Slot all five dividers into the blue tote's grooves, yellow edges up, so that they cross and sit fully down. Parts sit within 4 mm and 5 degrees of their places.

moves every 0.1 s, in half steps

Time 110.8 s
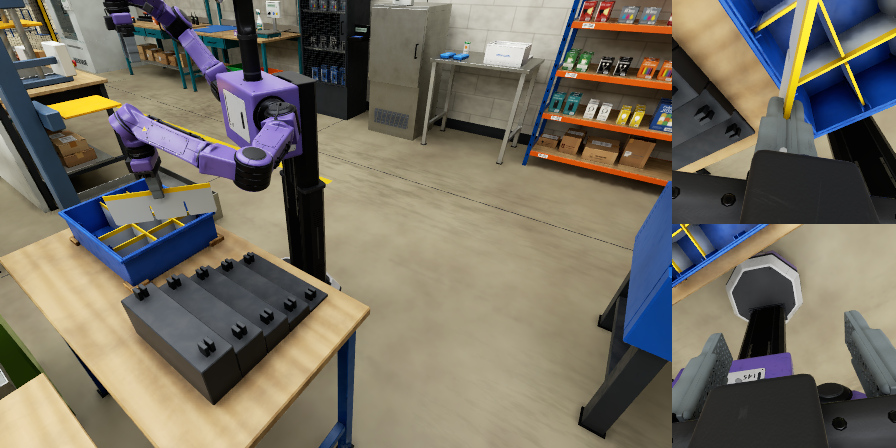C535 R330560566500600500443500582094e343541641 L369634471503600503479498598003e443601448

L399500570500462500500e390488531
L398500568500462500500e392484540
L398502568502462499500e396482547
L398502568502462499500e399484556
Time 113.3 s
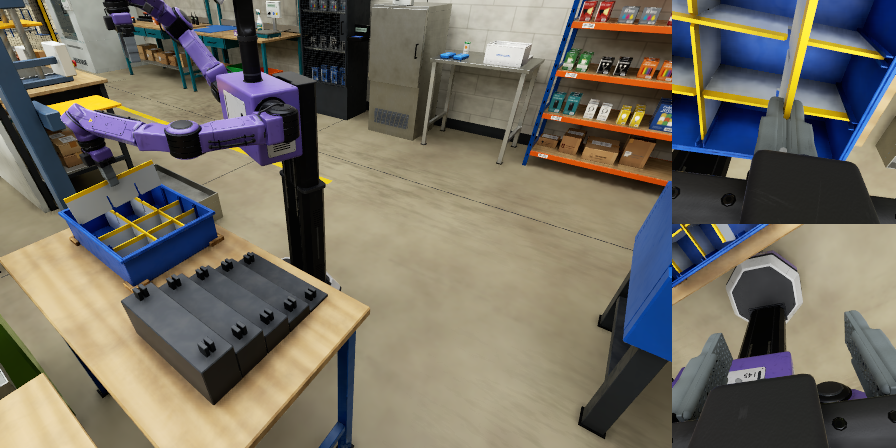C535 R330560566500600500443500582094e343542640 L314644507504600506420500560003e393597484

L498522496496500505500
L500524500495500503500
L503530501493500504500e505520493
L503538501493500504500
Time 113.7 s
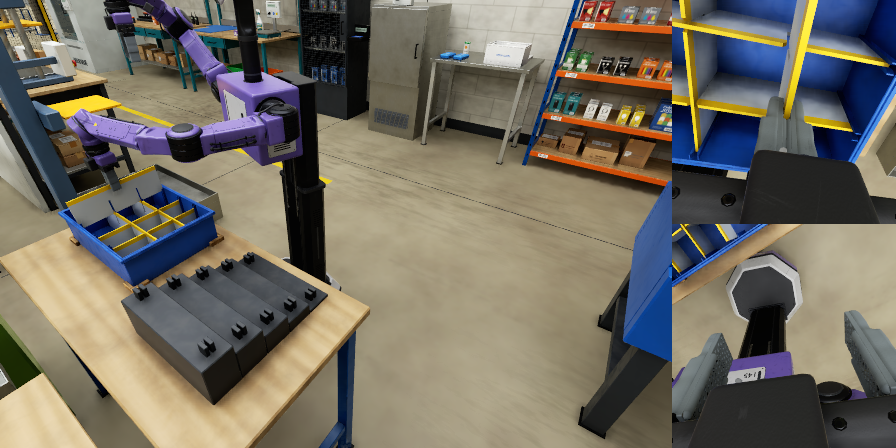C535 R330560566500600500443500582094e343542640 L314649508502600502420500560003e393599483

L504548503496500505500
L504558503497500504500
L504566503e504536498
L501570502498500501500e505536502
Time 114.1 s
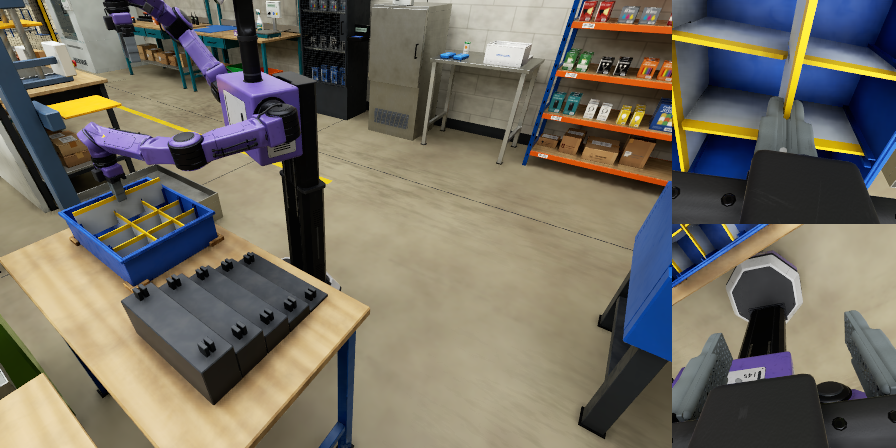C535 R330560566500600500443500582094e343542640 L314661508500600501420500560003e394604482

L501566502e503536505
L501560502
L501546502
L500534500
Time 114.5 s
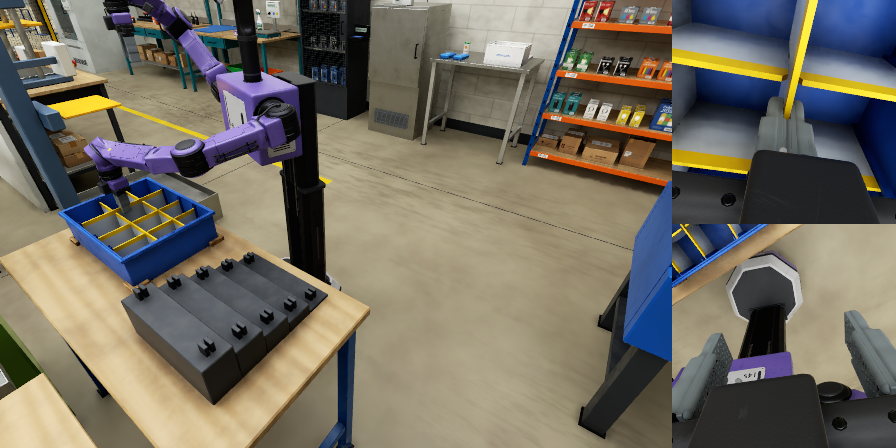C535 R330560566500600500443500582094e343542640 L314672508500600500420500560003e394610483

L500516500
hold
hold
L502500499500500500533
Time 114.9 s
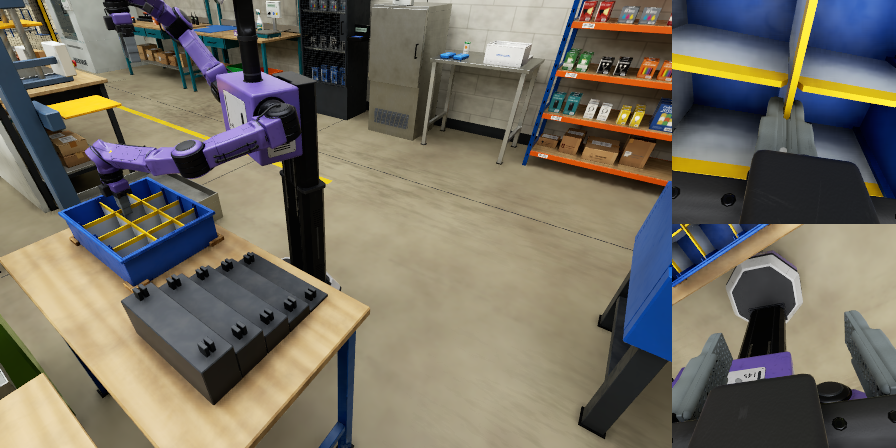C535 R330560566500600500443500582094e343542640 L314673508500600500420500560003e394611483

hold
hold
L500500500
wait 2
L500490500
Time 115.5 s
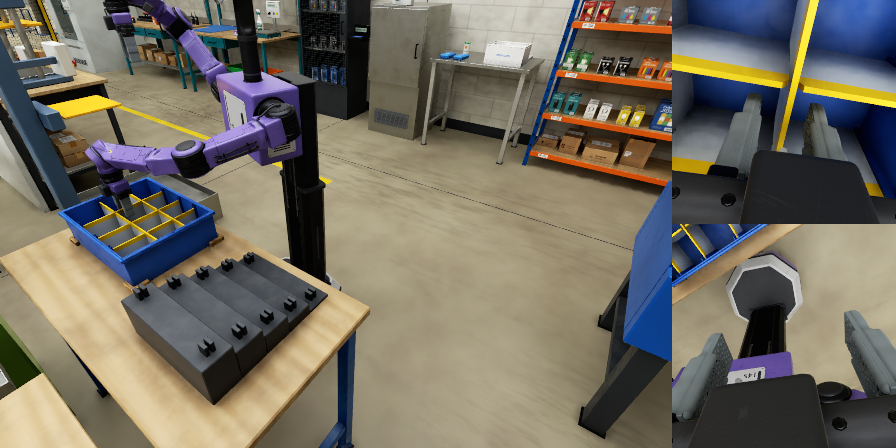C535 R330560566500600500443500582094e343542640 L314673508500600500420500560036e394611483

L500476500
L500452500e501480493
L504432503e502472490
L510412506e507460483
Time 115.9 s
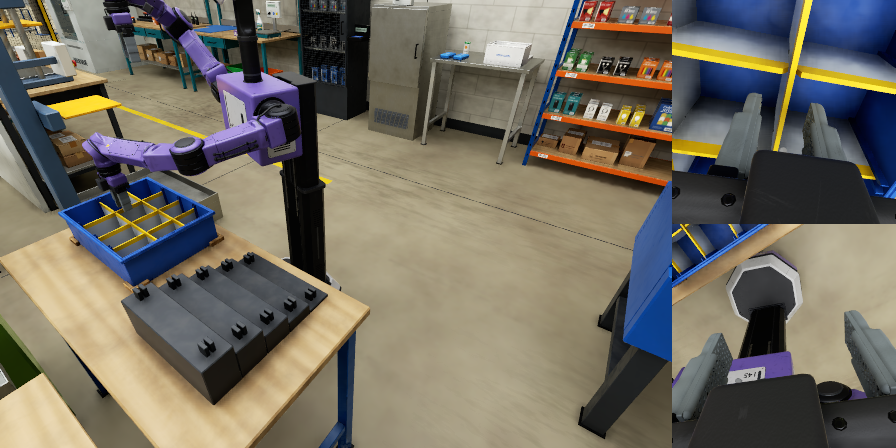C535 R330560566500600500443500582094e343542640 L314665508500600500420500560036e394608482

L522402511e511450477
Re500500500 L538404521e515450472
L551410530e522450468
L557424532e521452471
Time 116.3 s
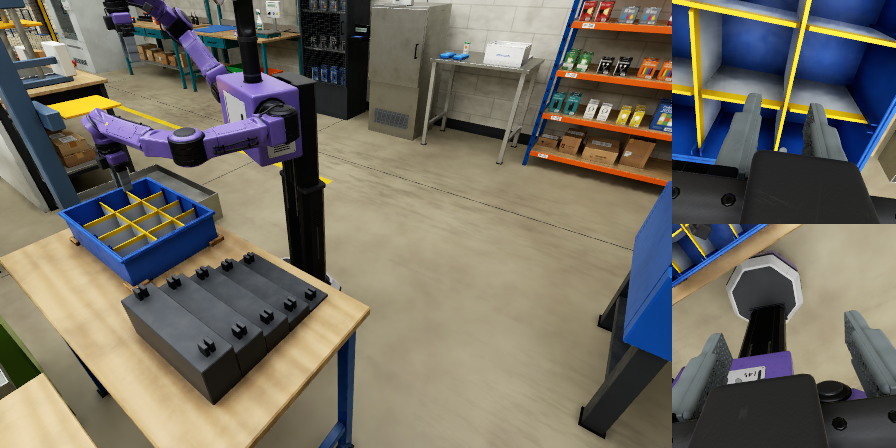C535 R330560566500600500443500582094e343542640 L320648512500600500420500560036e397598477

L554440531e519462477
L542458526
L529472517
L515488508
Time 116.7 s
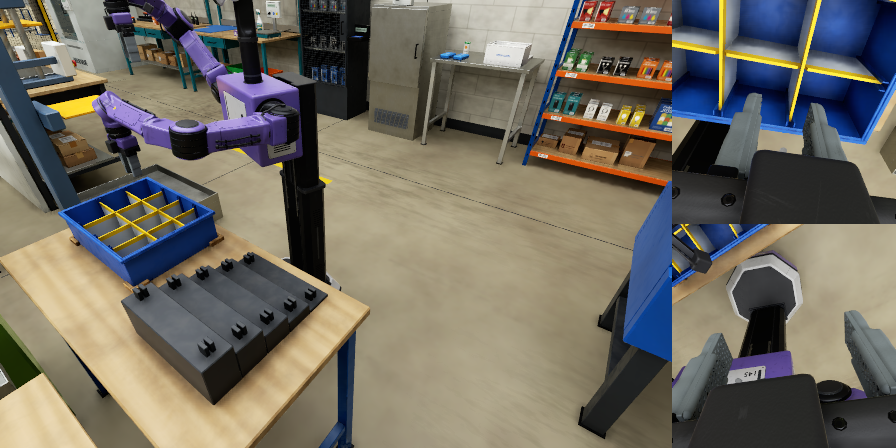C535 R330560566500600500443500582094e344542640 L329638517500600500420500560036e400592473

L506496504
hold
hold
hold
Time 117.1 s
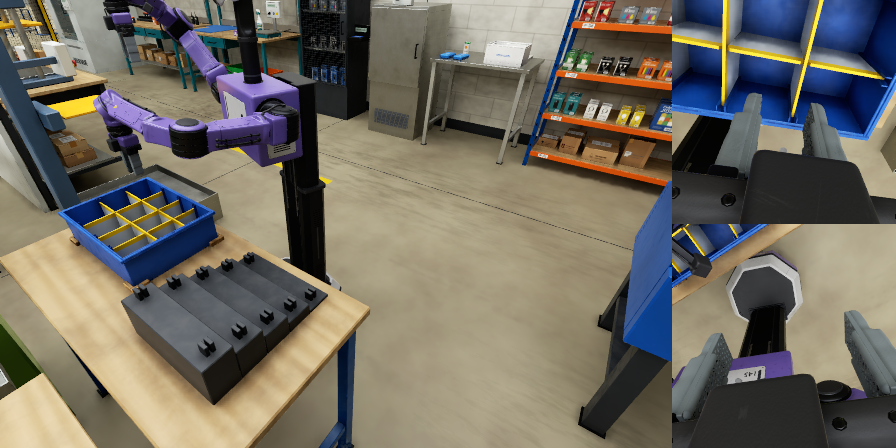C535 R330560566500600500443500582094e344542640 L329638517500600500420500560036e401592473

hold
hold
hold
hold
